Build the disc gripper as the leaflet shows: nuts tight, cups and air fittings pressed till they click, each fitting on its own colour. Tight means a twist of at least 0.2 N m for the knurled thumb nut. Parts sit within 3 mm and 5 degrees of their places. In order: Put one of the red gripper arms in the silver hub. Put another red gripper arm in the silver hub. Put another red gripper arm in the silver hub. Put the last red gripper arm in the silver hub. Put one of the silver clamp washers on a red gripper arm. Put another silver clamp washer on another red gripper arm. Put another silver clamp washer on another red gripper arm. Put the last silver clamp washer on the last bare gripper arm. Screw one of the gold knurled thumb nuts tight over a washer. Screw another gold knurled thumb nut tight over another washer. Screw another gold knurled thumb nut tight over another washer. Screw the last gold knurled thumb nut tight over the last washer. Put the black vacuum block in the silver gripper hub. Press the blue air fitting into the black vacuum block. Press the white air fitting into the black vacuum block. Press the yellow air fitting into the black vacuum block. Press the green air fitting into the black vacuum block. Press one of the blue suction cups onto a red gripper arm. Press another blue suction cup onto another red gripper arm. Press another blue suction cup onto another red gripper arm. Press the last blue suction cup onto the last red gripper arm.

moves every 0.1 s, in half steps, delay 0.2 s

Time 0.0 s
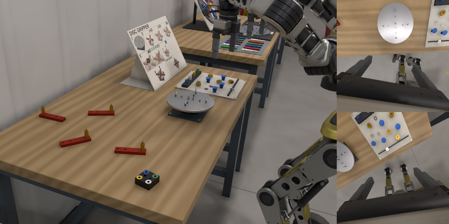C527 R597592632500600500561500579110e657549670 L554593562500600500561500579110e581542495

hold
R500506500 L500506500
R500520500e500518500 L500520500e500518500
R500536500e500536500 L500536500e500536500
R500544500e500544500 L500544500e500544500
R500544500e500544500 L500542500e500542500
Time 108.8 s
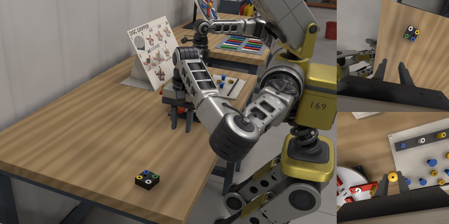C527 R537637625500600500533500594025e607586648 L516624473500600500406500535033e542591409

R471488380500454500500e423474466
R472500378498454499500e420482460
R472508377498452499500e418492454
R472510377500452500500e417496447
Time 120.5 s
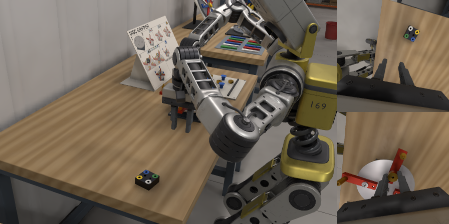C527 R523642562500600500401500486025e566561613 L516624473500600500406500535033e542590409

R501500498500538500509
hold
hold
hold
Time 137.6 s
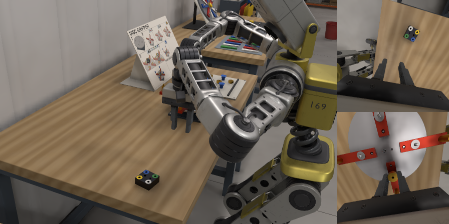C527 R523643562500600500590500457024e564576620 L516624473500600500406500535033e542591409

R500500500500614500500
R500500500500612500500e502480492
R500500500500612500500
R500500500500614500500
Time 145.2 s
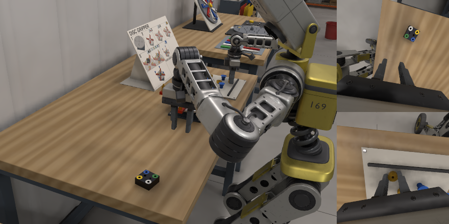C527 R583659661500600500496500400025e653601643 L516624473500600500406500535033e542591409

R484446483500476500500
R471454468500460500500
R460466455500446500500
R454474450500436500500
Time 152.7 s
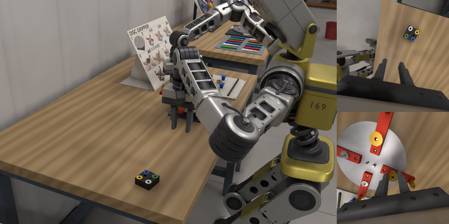C527 R513642583500600501402501483025e570561618 L516624473500600500406500535033e542591409

R500498500500568500510
R500498500500538500509
R500500500500514500500
hold
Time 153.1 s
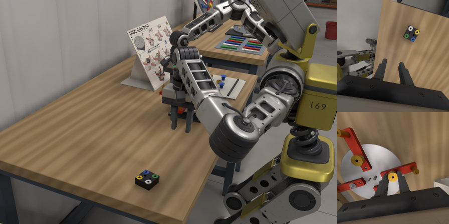C527 R513642583500600500412500548035e571559616 L516624473500600500406500535033e542591409

hold
hold
R500500500500468500500
R500500500500434500500
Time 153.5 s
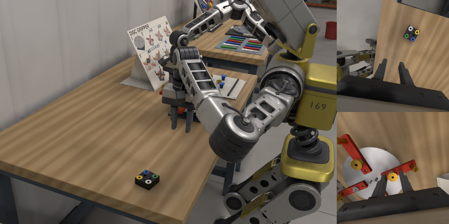C527 R513642583500600500416500554034e571559616 L516624473500600500406500535033e542591409

R500500500500406500500
R500500500500390500500
R500500500500382500500
R500500500500380500500
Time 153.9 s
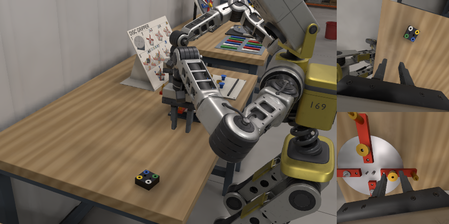C527 R513642583500600500400500503034e571561618 L516624473500600500406500535033e542591409

R500500500501380498500
R500502500501380498500
R500500500500380500500
R502500501500380500500
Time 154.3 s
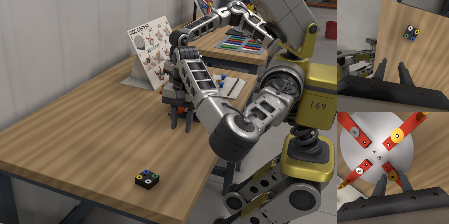C527 R513642583500600501435501424034e570567622 L516624473500600500406500535033e542591409

R502500501498382499500e501512507
R500500500498382499500
R498500499500380500500
R500500500500380500500
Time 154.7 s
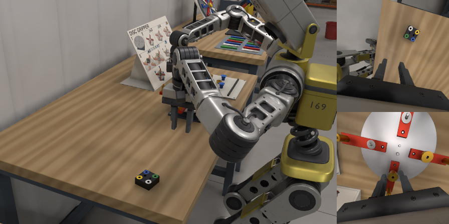C527 R513642583500600500518500402034e570571624 L516624473500600500406500535033e542591409

R500500500500380500500
R500502500500380500500
R500500500500380500500e500512504
R500500500500380500500
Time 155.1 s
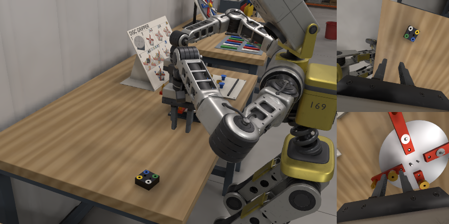C527 R513642583500600500588500453034e570575626 L516624473500600500406500535033e542591409

R502500501501380498500
R500502500501380498500e499510502
R500500500500380500500
R500500500500380500500
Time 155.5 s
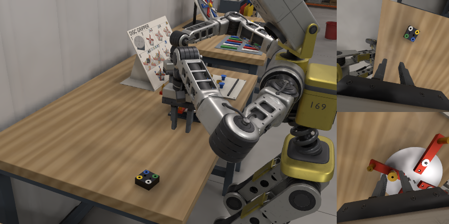C527 R513642583500600501592500540034e570578627 L516624473500600500406500535033e542591409

R500500500500380500500
R499500502501384498500e501506503
R500500500501398498500
R500500500500420500466
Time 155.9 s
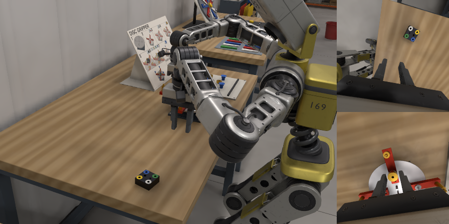C527 R513642583499600500526500596034e570581628 L516624473500600500406500535033e541591409

R500500500500454500500
hold
hold
R500500500500504500500
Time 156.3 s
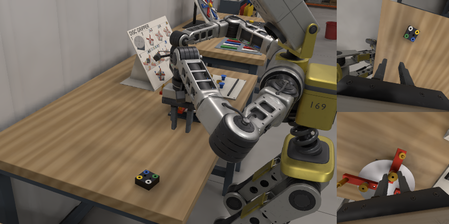C527 R513642583500600501478499598026e570582628 L516624473500600500406500535033e542591409

R500500500500526500500
R500500500500554500500
R500500500500582500500e503488499
R500500500500600500500
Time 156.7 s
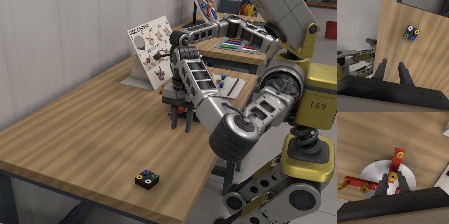C527 R513642583500600501491499600026e570582628 L516624473500600500406500535033e542591409

R500500500500610500500
R502500501500612500500
R502500501500612500500
R502500501500612500500e502484496
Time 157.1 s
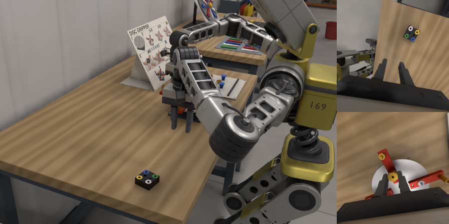C527 R513642583500600500562500579026e570580627 L516624473500600500406500535033e542591409

R502500501500612500500
R502500501502612501500
R502500501502612501500
R502500501502612501500
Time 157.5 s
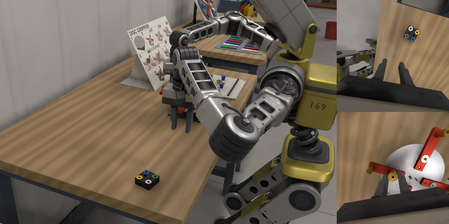C527 R513642583500600500600500507026e570577627 L516624473500600500406500535033e542591409

R502500501502612501500e503480495
R502500501502612501500
R502500501502612501500
R502500501502612501500
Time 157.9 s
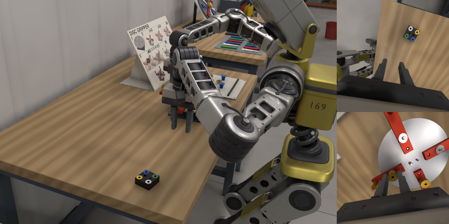C527 R513642583500600500572500431026e570575626 L516624473500600500406500535033e541591409

R502500501502612501500
R502500501502612501500e502478492
R502500501500612500500
R502500501500614500500
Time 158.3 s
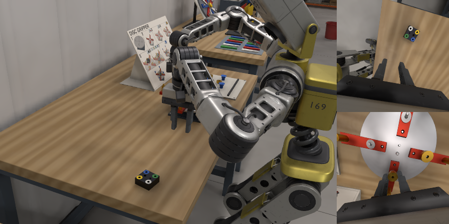C527 R513642583500600500497500400026e570572625 L516624473500600500406500535033e541591409

R502500501500614500500
R502500501500612500500e500476487
R502500501500612500500
R502500501500612500500
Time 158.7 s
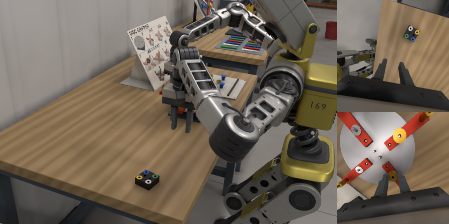C527 R513642583500600500423500436026e571568623 L516624473500600500406500535033e542591409

R502500501500612500500
R502500501500608500500
R502500501500592500500
R502500501500568500510
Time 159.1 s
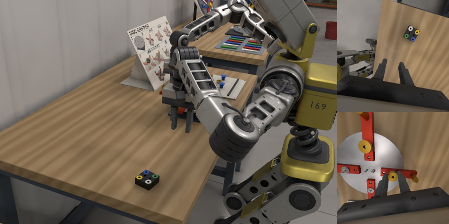C527 R513642583500600500401500514026e571563620 L516624473500600500406500535033e542591409

R500500500500538500508
hold
hold
hold
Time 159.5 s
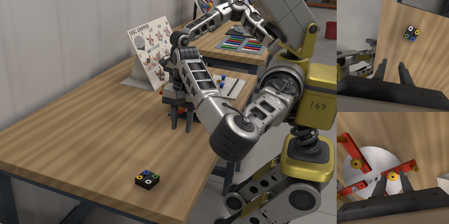C527 R513642583500600500416500554034e571561618 L516624473500600500406500535033e542591409

hold
R500500500500468500500
R500500500500434500500
R500500500500408500500e500514509
R500500500500390500500
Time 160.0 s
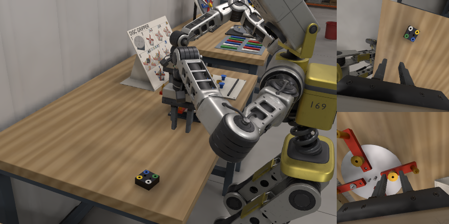C527 R513642583500600500408500539034e571561619 L516624473500600500406500535033e542591409

R500500500501382498500
R500500500500380500500
R500500500500380500500
R502500501500380500500
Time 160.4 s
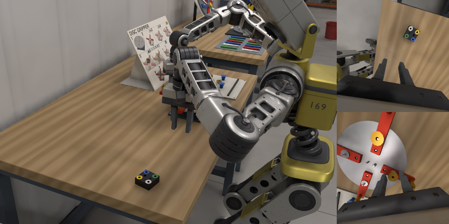C527 R513642583500600500408501460034e571565621 L516624473500600500406500535033e542591409

R500500500500380500500e500516509
R500500500500380500500
R500500500500380500500
R500500500500380500500
